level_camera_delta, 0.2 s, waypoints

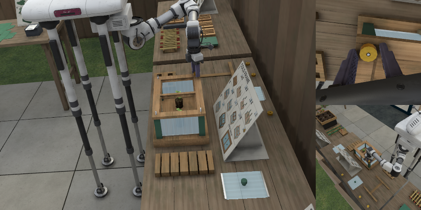R 100 868 1533, 1 100 -1, 31 -1 -95, 37. Base. Camera 1058, -6 56 82, 99 11 0

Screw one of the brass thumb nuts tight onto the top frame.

R500500500500502500500 B500500500
